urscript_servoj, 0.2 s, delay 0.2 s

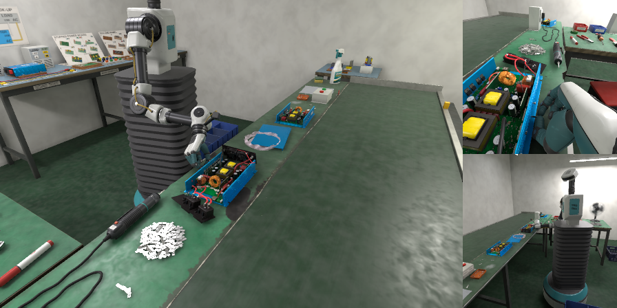R joints 5 23 83 -27 -76 129, 431 -531 12, 48 -25 -84, -39 -92 5, 0, tips 17 39 106, 19 53 108, 7 44 67, -10 41 60, -21 40 54. Torso joints 330. Base. Camera 751 -1349 556, -23 85 -48, 97 26 0
servoj([0.0888, 0.4063, 1.4451, -0.4693, -1.3351, 2.2444])
rq_move(255)
set_thumb([0.017, 0.039, 0.106])
set_index([0.019, 0.053, 0.108])
set_middle([0.007, 0.044, 0.067])
set_ring([-0.010, 0.041, 0.060])
set_little([-0.021, 0.040, 0.054])
set_torso([0.330])
set_base([0.000, 0.000, 0.0000])

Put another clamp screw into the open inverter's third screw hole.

servoj([0.0949, 0.4061, 1.4399, -0.4695, -1.3342, 2.2423])
rq_move(254)
set_thumb([0.018, 0.041, 0.105])
set_index([0.020, 0.051, 0.106])
set_middle([0.007, 0.044, 0.068])
set_little([-0.021, 0.040, 0.055])
set_base([0.000, 0.000, -0.0004])
